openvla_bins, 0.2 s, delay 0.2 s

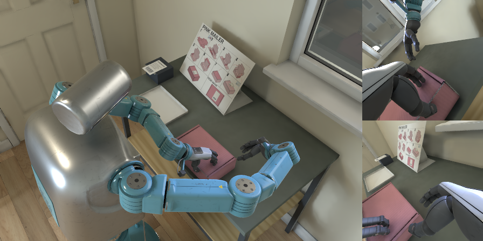R 246 133 1289, -76 38 52, 35 -44 83, 55, tips 15 12 124, 21 83 126, 4 81 125. L 99 187 1308, 19 60 77, -91 41 -10, 56, tips 15 -10 124, 21 -83 125, 4 -80 125. Base. Camera 1173, 0 -67 -74

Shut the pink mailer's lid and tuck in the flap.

127 128 128 136 128 104 101 128 127 128 128 125 128 128 127 128 135 123 131 128 128 128 155 128 128 128 128 128 128 128 127 128 128 128 128
